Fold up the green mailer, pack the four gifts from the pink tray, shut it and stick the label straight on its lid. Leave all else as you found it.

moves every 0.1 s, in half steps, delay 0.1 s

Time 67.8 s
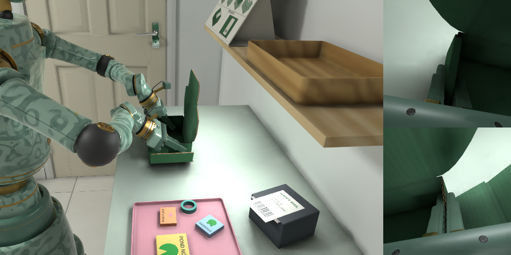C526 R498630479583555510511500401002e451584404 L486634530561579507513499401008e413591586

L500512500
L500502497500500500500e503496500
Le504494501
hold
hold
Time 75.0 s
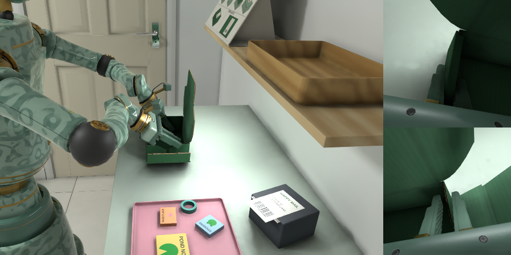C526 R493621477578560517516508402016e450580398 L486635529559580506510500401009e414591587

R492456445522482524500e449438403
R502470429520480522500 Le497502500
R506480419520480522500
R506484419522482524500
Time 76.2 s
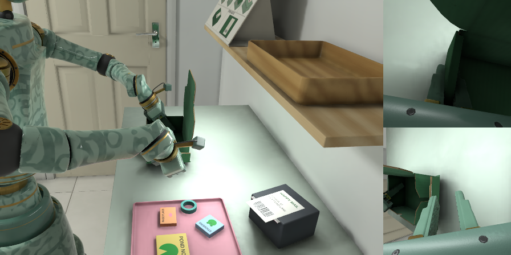C526 R495619443524565572533564431026e423563363 L486635529559580506510500401009e414590587

R503530517511490511500
hold
hold
hold
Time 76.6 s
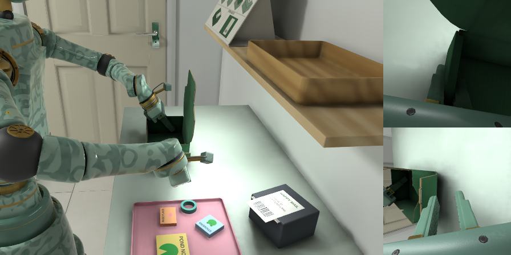C526 R495624445515561578533571438026e428568367 L486635529559580506510500401009e414590587

hold
hold
hold
R501502501
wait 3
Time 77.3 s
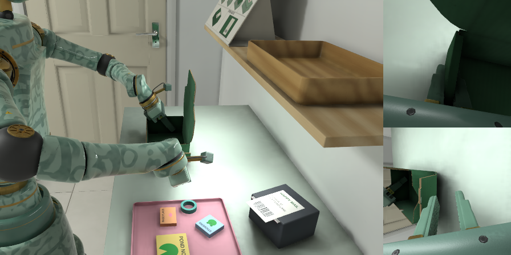C526 R495624445515561578533571438026e428568367 L486635529559580506510500401009e414590587

R493512516504500501508
R488520533510498501530
R487508548513496501500
R488490561513496501516
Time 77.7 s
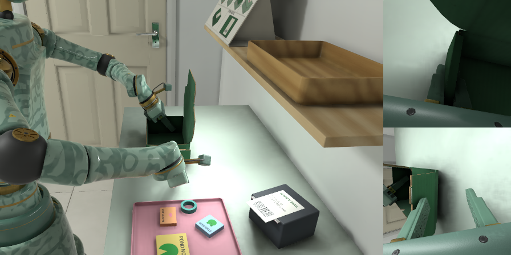C526 R494627450513558581533574442056e429570368 L486635529559580506510500401009e414590587

R488480567510498501500
R488480567e523496517
R491484564e526490519
R495490557494500500496
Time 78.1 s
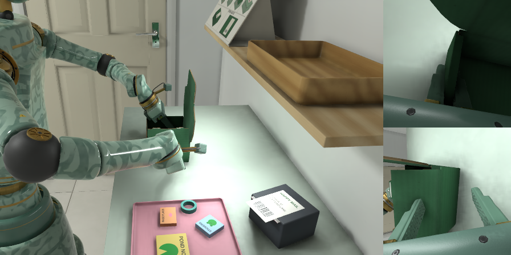C526 R491623465512553584533578446072e433572372 L486635529559580506510500401009e414590587

R499496550482506499500
R501500545472510498492
R502498541467512496500
R503500537465514496496
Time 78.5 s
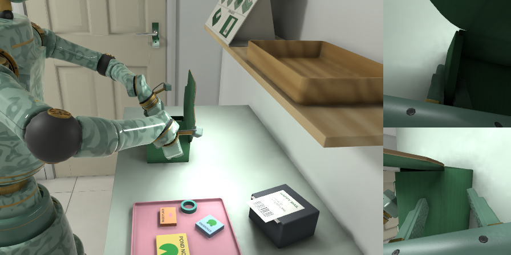C526 R490622475516565575531568434060e440565378 L486635529559580506511500401009e414590587

R503500537465514496500e548428563
R503504534465514493500e543440567
R505514521469514486500
R504522510471512483500
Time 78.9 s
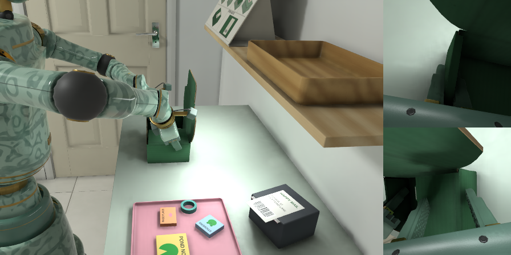C526 R490622483526580554527548416056e450551390 L486635530559580507511500401009e414590587

R504528501473512482500
R506532500474514481493
R504532499476516479500
R503528497477516481490
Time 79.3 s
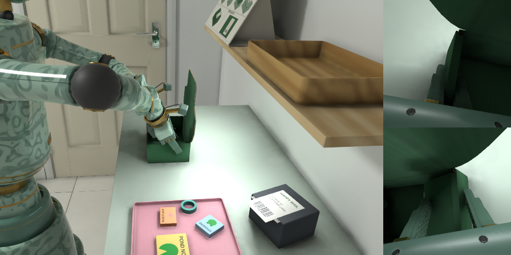C526 R491628483543584534523526406049e454550400 L486635530559580507511500401009e414590587

R503528494480514483500
R501530493481512488490
R503522489481514488500
R501520487483516489490
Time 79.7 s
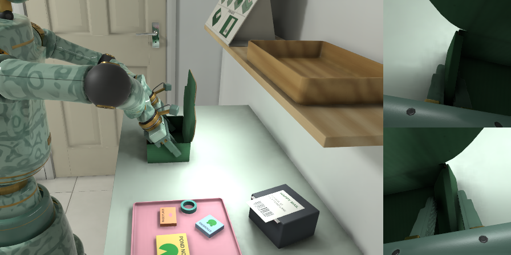C526 R492632481557581515515508401032e458552409 L486635530559580507511500401009e414590587

R503510483489510495491e505498521
R501504482494504500490
R503504480
R504504484496502501490
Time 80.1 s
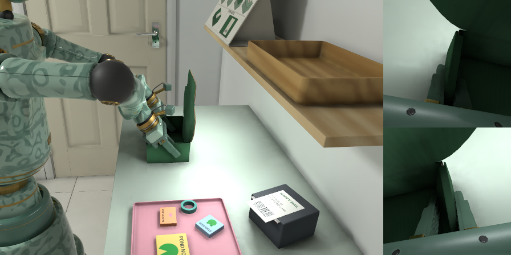C526 R492633479562578508511502401022e459552414 L486635529559580506510500401009e414590587

R504504490494504503490
R504506493494504503491
R503508494496502501492
R504510496496502501493
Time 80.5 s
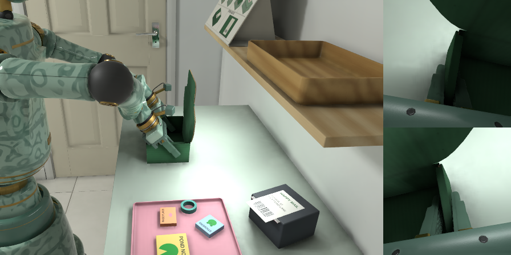C526 R492633478562578508510502401013e459552412 L486635529559580506511500401009e414590587

R503510497494502503494
R501510499497502503495
R501510499497504503495
hold
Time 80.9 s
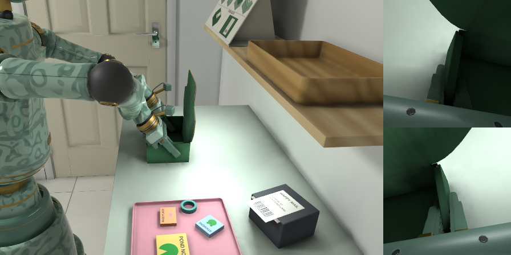C526 R492633478562578507510501401009e459552412 L486635529559580506511500401009e414590587

hold
R503510494487502502511
R503508489476502502522
R503508486472504500500e508502538
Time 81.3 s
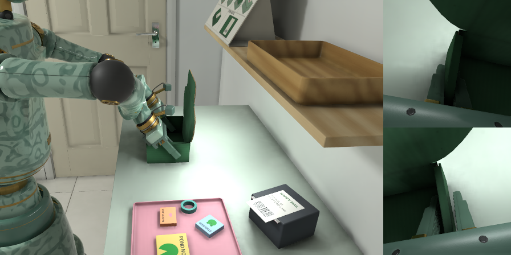C526 R492634477562578502511495401031e459552414 L486635529559580506511500401009e414590587

R500508489473504499500e506514528
R498516490483502500500e503520517
R498522490
R501526490
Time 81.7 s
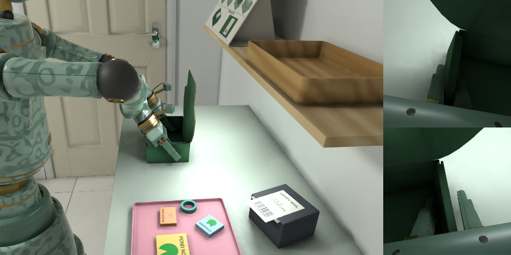C526 R492635477563577491510481402032e460554420 L486635529559580506511500401009e414590587

R501530490
R501534490
R501538490
R503538489496502499500
